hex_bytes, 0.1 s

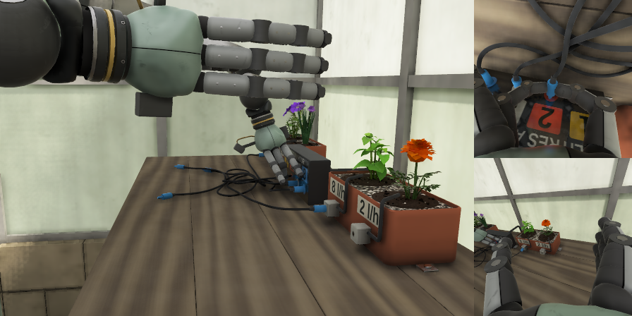R 28 -18 428, 86 7 50, 50 4 -87, 126, tips 0 -75 145, 23 74 147, 0 74 147, -23 74 147. L 121 253 1024, 33 94 -12, -12 17 98, 6, tips 0 11 127, 23 -104 128, 0 -13 130, -23 -105 127. Base. Camera 1099, 0 19 98, 100 0 0

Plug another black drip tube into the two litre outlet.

8008008008008008000008008008008008008008008008008008008007ED809802800800800FFF800800800800800800800800800800800800800800800
